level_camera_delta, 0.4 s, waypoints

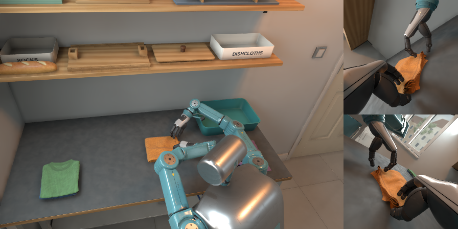R 104 1117 1130, -22 95 -22, -69 -31 -65, 37, tips 15 21 124, 21 73 126, 4 73 125. L 127 1116 983, -27 95 14, 85 31 -44, 37, tips 15 -21 124, 21 -73 125, 4 -73 125. Base. Camera 1950, 4 64 77, 100 -7 0

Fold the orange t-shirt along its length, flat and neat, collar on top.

R499511499500500500499t500500500i500500500m500500500 L499512501500500500501t500500500i500500500m500500500 B500500500
